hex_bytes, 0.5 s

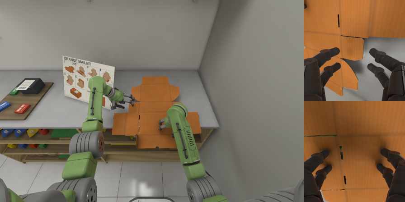R 115 711 424, 0 95 30, -100 0 0, 104, tips 18 -59 146, 18 61 146, -18 57 147, -18 -59 146. L -157 642 552, 47 85 23, -88 45 12, 59, tips 18 38 146, 18 -38 146, -18 -38 146, -18 37 147. Base. Head 0 48. Camera 1576, 0 74 67, 100 0 0

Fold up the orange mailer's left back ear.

8008008008008008004EF80C7FD8098007D380980080080080080080080281A8E37F28177B585B800800800800800800800800800800800800800800800800800
